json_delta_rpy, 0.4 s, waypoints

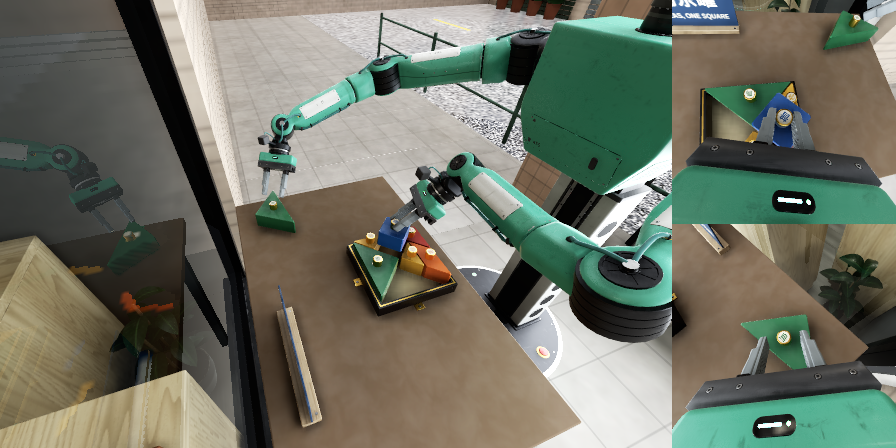R 802 -378 101, 37 56 -74, 83 -56 0, 46. L 528 -76 143, 65 -22 -73, -31 -95 1, 24. Base. Camera 881 412 682, -25 -68 -68, -94 35 0

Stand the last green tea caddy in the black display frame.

{"right": {"position": {"x": 7.8, "y": 13.7, "z": -27.9}, "rotation": {"roll": 0.0, "pitch": 0.1, "yaw": 0.0}}, "left": {"position": {"x": 0.9, "y": 2.0, "z": -22.9}, "grip": 0.00}, "base": {"forward": 0.0, "left": -0.1, "turn_left": 0.0}}
